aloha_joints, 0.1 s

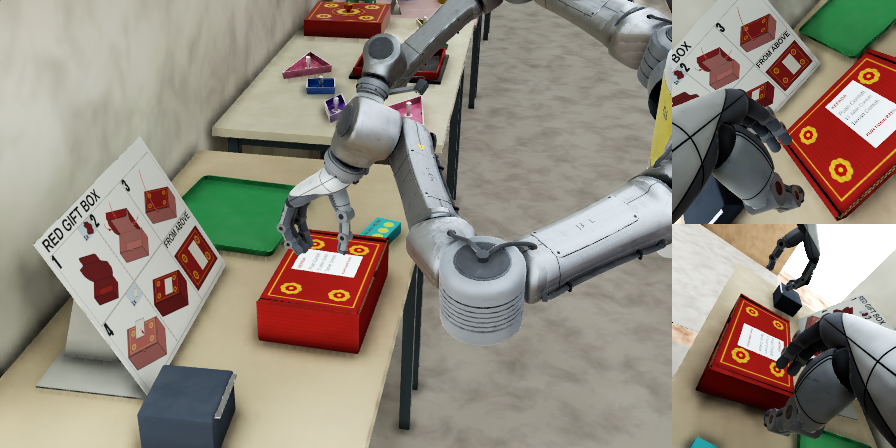R joints 99 62 -119 94 -7 28 94, 646 -123 184, 4 16 -99, 25 95 17, 49, tips 13 18 134, 25 83 135, 7 84 135, -11 84 131. L joints 60 56 -50 118 60 -85 56, 641 187 195, -13 3 -99, -97 22 14, 49, tips 13 -18 134, 24 -84 136, 6 -83 135, -12 -84 131. Torso joints 668. Base. Camera 342 1422 895, 20 -86 -46, -98 -22 0
[1.054, 0.985, -0.876, 2.067, 1.043, -1.487, 0.981, 0.48, 0.013, -0.018, 0.134, 0.024, -0.084, 0.136, 0.006, -0.083, 0.135, -0.012, -0.084, 0.131, 1.724, 1.077, -2.086, 1.643, -0.128, 0.486, 1.635, 0.47, 0.013, 0.018, 0.134, 0.025, 0.083, 0.135, 0.007, 0.084, 0.135, -0.011, 0.084, 0.131, 0.668, 0.000, 0.000, 0.000]

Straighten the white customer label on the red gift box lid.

done
